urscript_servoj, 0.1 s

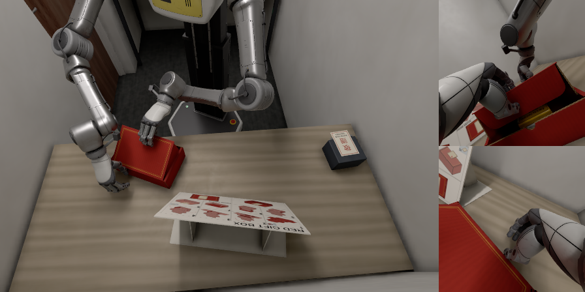R joints 57 18 -69 64 55 -47 38, 723 30 66, -23 15 -96, 89 43 -14, 28, tips 15 30 133, 25 74 135, 6 74 136, -11 74 131. L joints 48 36 -100 112 -27 -92 116, 563 65 139, 56 -2 -83, -83 -5 -56, 30, tips 15 -29 133, 24 -75 134, 7 -76 134, -11 -79 132. Torso joints 832. Base. Camera 870 497 899, -44 -19 -88, -39 92 -1
servoj([0.9986, 0.3200, -1.1976, 1.1256, 0.9673, -0.8134, 0.6641]) # right
rq_move(186) # right
set_thumb([0.015, 0.030, 0.133]) # right
set_index([0.025, 0.074, 0.135]) # right
set_middle([0.006, 0.074, 0.136]) # right
set_ring([-0.011, 0.074, 0.131]) # right
servoj([0.8399, 0.6289, -1.7400, 1.9505, -0.4770, -1.6090, 2.0280]) # left
rq_move(180) # left
set_thumb([0.015, -0.029, 0.133]) # left
set_index([0.024, -0.075, 0.134]) # left
set_middle([0.007, -0.076, 0.134]) # left
set_ring([-0.011, -0.079, 0.132]) # left
set_torso([0.832])
set_base([0.000, 0.000, 0.0000])

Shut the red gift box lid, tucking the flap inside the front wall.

servoj([0.9943, 0.3223, -1.1979, 1.1322, 0.9598, -0.8109, 0.6700]) # right
rq_move(170) # right
set_thumb([0.014, 0.024, 0.134]) # right
set_index([0.025, 0.074, 0.136]) # right
servoj([0.8343, 0.6216, -1.7469, 1.9311, -0.4975, -1.6085, 2.0355]) # left
rq_move(217) # left
set_thumb([0.016, -0.032, 0.132]) # left
set_index([0.024, -0.074, 0.134]) # left
set_middle([0.007, -0.075, 0.134]) # left
set_ring([-0.011, -0.081, 0.132]) # left
set_base([0.000, 0.000, -0.0004])
